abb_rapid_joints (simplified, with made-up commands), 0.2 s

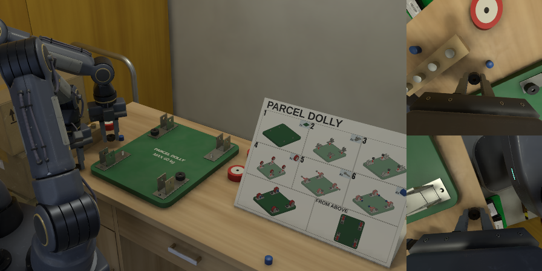R joints -74 47 -32 102 12 52 -33, 320 96 769, 0 0 -100, -95 30 0, 26. L joints -2 36 22 94 -35 64 -87, 480 111 789, 0 -1 -100, 81 -59 0, 27. Torso joints 337. Base. Camera -411 -912 1550, 70 52 -50, 59 -81 -2
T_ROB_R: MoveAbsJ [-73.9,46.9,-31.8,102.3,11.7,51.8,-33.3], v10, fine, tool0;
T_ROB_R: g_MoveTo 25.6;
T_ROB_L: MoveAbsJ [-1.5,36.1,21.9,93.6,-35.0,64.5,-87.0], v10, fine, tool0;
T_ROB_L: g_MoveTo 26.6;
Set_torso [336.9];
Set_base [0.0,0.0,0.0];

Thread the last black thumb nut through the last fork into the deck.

T_ROB_R: MoveAbsJ [-73.9,46.6,-31.9,102.2,11.6,52.2,-33.2], v10, fine, tool0;
T_ROB_R: g_MoveTo 21.8;
T_ROB_L: MoveAbsJ [-1.8,36.0,21.7,93.3,-35.0,64.8,-86.5], v10, fine, tool0;
T_ROB_L: g_MoveTo 20.6;
